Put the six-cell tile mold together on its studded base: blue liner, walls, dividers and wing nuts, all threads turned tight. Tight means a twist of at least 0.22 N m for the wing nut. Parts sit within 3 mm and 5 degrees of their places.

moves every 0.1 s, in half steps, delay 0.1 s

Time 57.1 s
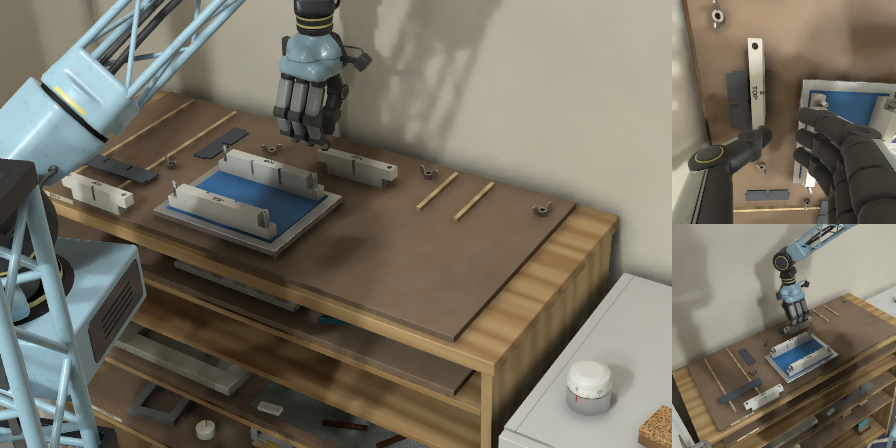C533 R483724673496600496443494418029t500473676i530525678m500525678r470525678e481596576

R564532512
R535528506
hold
hold
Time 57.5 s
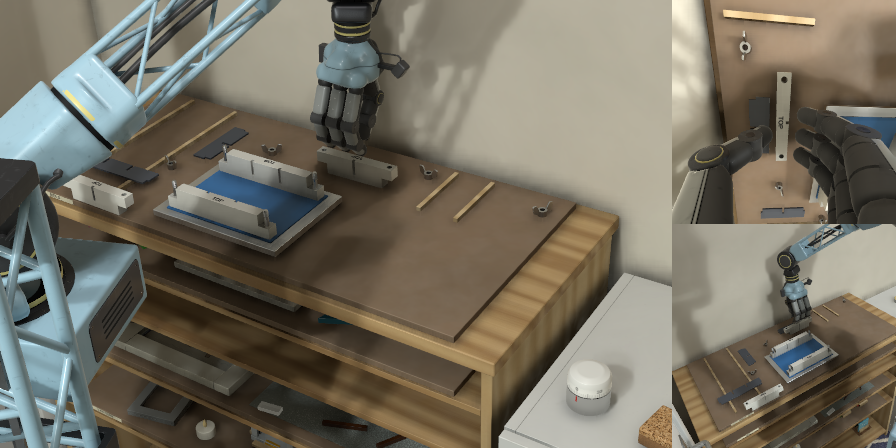C533 R495729675496600496443495418029t500473676i530525678m500525678r470525678e485604577

hold
R500522500500498497500
R500542500
R499546501
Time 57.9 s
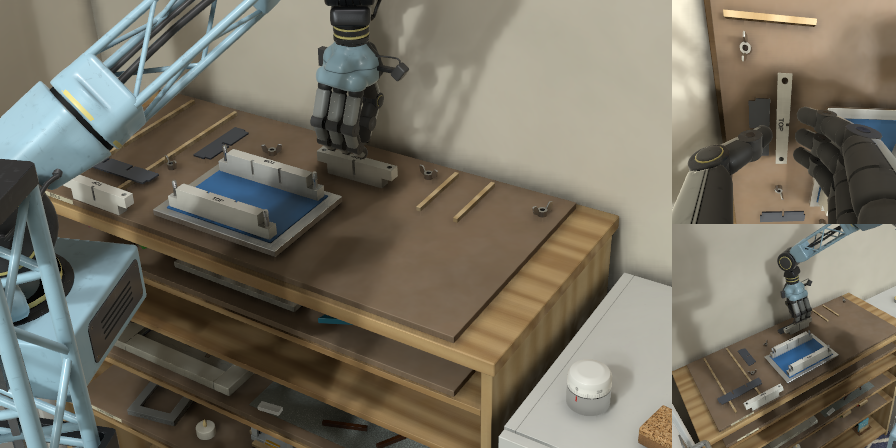C533 R495732674498600496444495417029t500473676i530525678m500525678r470525678e485604577

R500536500501500499500
R500528500
R500524500
R500516500
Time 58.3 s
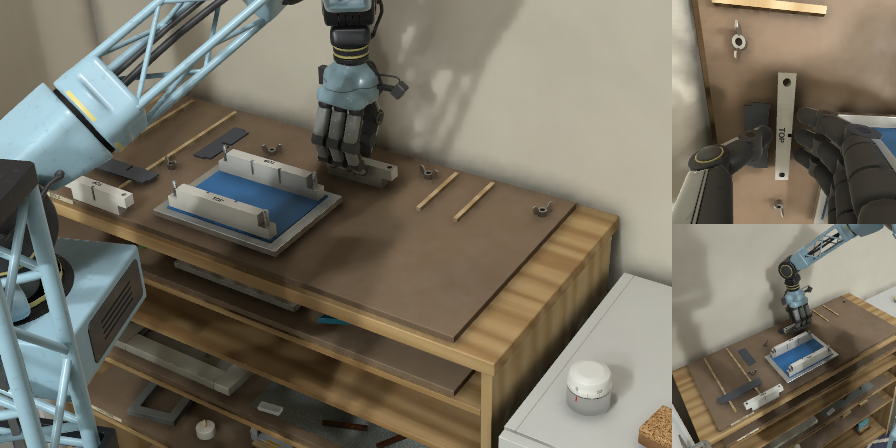C533 R495739675498600497444496417029t500473676i530525678m500525678r470525678e486608580

hold
hold
Rt500502500i500499500m500499500r500498500
Rt500505500i500495500m500495500r500495500
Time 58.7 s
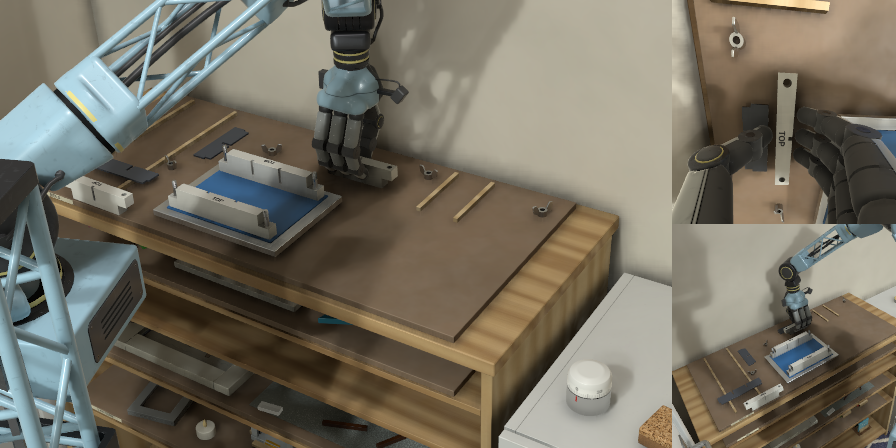C533 R495740675498600497444496417029t500473676i530525678m500525678r470525678e486609580

Rt500509500i500492500m500492500r500492500
Rt500505500i500495500m500495500r500495500
Rt500505500i500495500m500495500r500495500
Rt500503499i500499500m500499500r500498500
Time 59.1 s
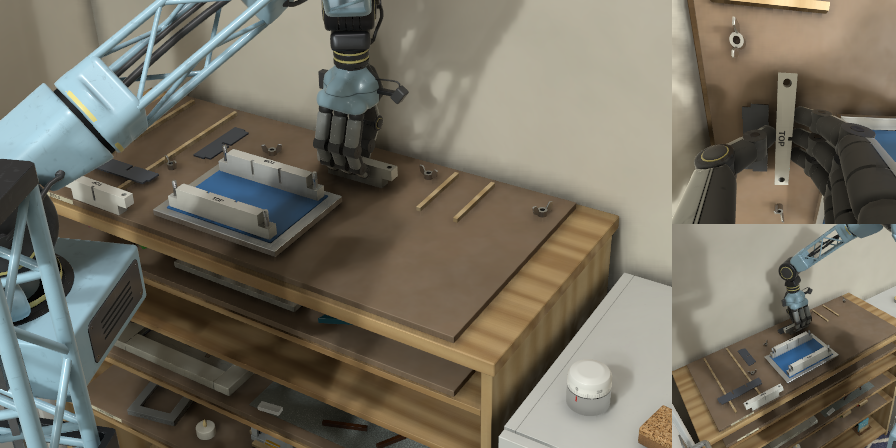C533 R495740675498600497444496417017t500478676i530519678m500519678r470519679e486609580

Rt500511496i500495498m500495498r500495498
Rt500517493i500492497m500492497r500492497
Rt500519491i500490496m500491496r500490496
Rt500519492m500490497
Ri500490496r500490496
hold
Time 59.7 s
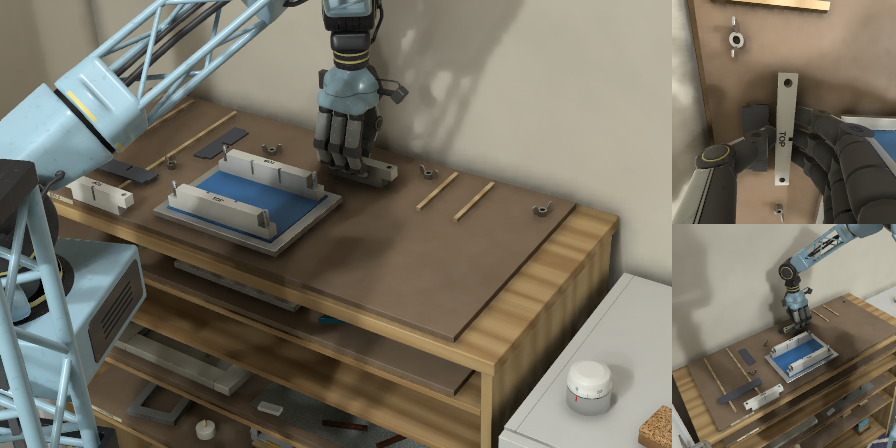C533 R495740675498600497444496417014t500480675i530518678m500518678r470518678e486609580

Rm500490496
R500494500
R500468500
R499438499e494468481
R495418494500502500500e490456474
R490418485499508499500e486448472
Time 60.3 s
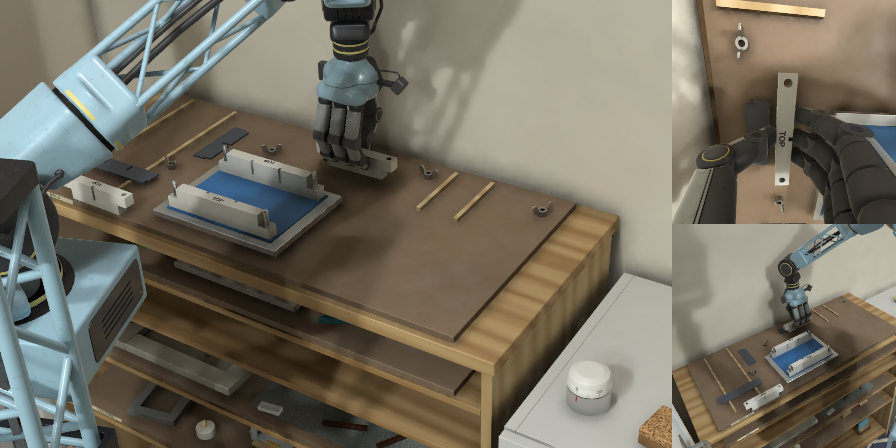C533 R495734675498600497444497417014t500480675i530518678m500518678r470518678e485606578

R480444478499532499500e479446476
R475472469500556500500
R470490460500568500500
R467492457501572499500
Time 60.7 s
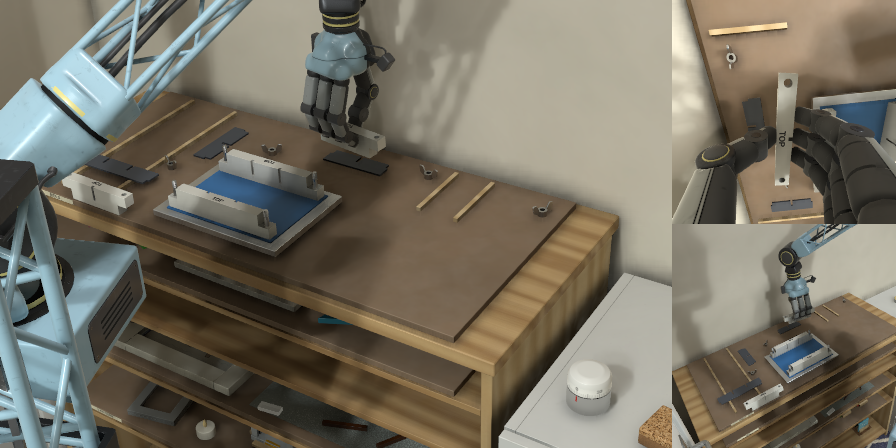C533 R491722670499600497427497432014t500480675i530518678m500518678r470518678e481595573

R463494452501572499500
R463492452500570500500
R465492454499570501500
R463492455500570503500
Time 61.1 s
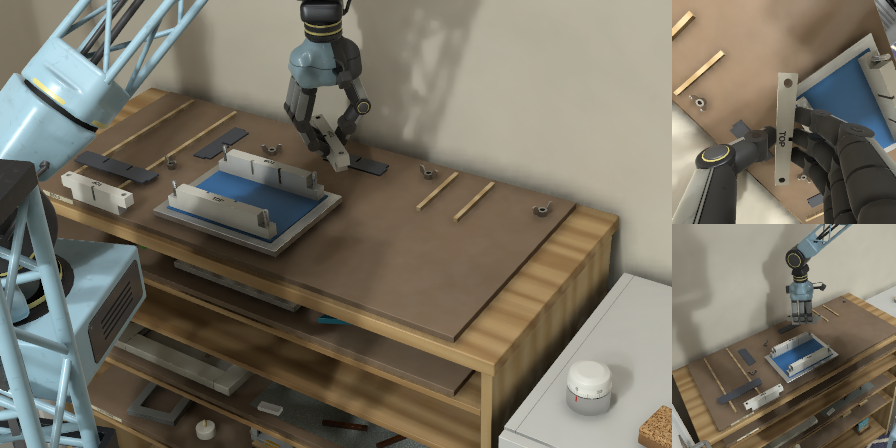C533 R484721661498600500403498477014t500480675i530518678m500518678r470518678e473582569

R463492455501570501500
R466492453500570500500
R465492454499570501500
R464494457500566503500
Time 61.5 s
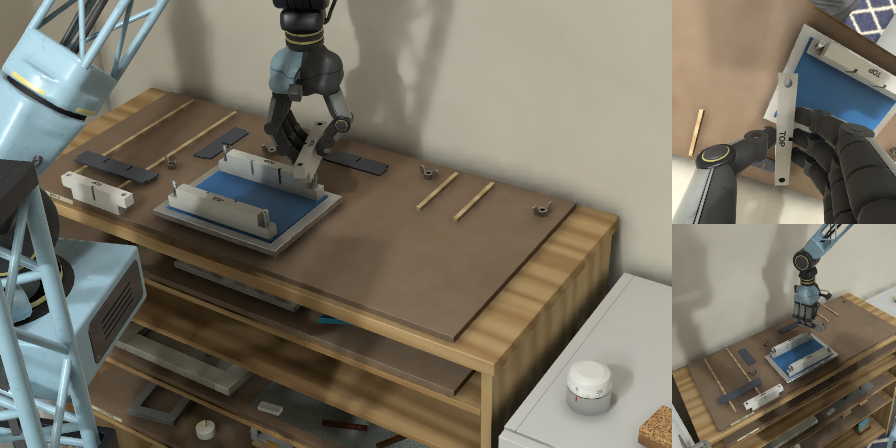C533 R477720651498600502404497528014t500480675i530518678m500518678r470518678e463572567

R479496470500542503500
hold
R500500500499502501500
R501500501
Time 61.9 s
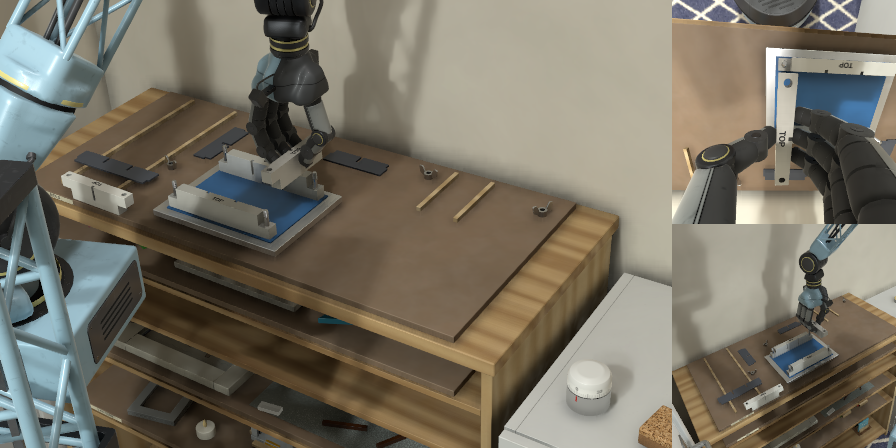C533 R472719645497600503418496557014t500480675i530518678m500518678r470518678e457566565

R499500499
R496510490
R491522481499498501500
R489528475
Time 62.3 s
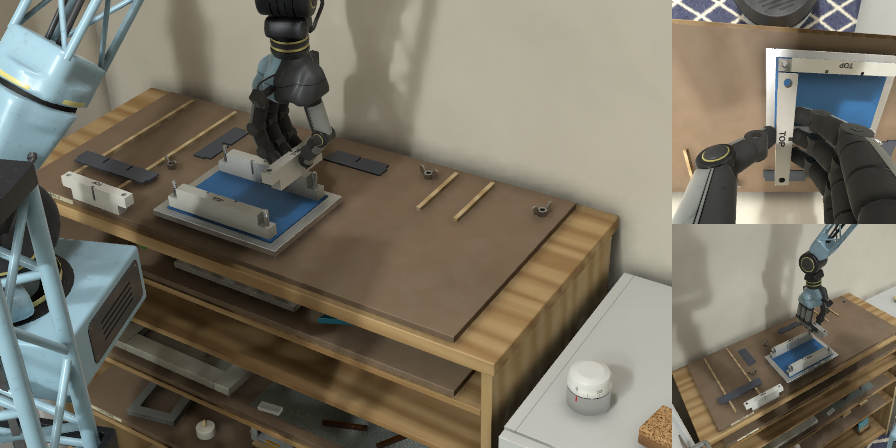C533 R472720645497600502418496557014t500480675i530518678m500518678r470518678e457566565

R490528477
R494524487
R498520494
R499518501
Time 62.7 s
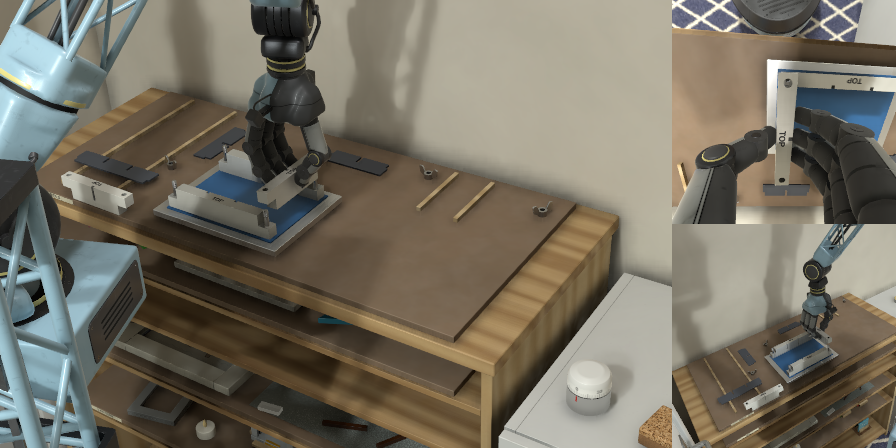C533 R470726640496600502418496556014t500480675i530518678m500518678r470518678e458568566

R496516504
R496510504
hold
R499502501
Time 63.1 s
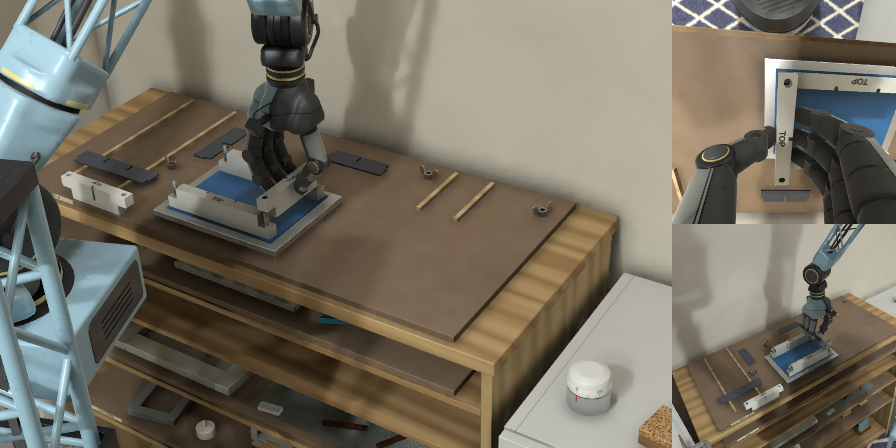C533 R469729641496600501418496556014t500480675i530518678m500518678r470518678e459569569

R497502500
R499502499
R499504496
R502504496
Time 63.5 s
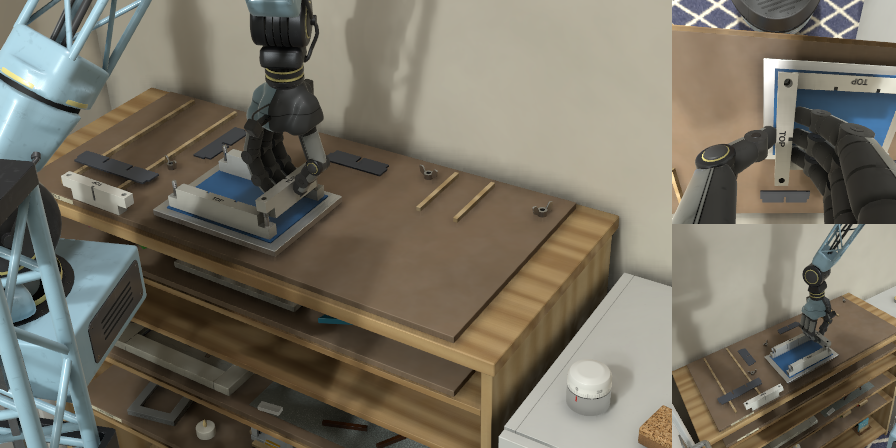C533 R469729641496600502418496556014t500480675i530518678m500518678r470518678e459569569

R504506499
R504504502
R501502504
R501502504
